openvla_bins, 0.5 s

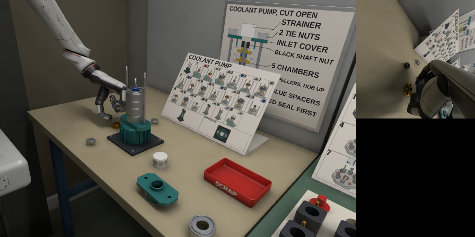R -238 8 975, 6 100 -5, 97 -5 25, 14, tips 24 41 155, 25 91 157, 9 62 105, -14 57 94, -30 55 84. Base. Camera 457, 7 -91 -41

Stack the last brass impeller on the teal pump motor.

129 138 134 128 128 128 26 128 128 128 128 128 128 128 128 128 128 128 128 128 128 128 128 128 128
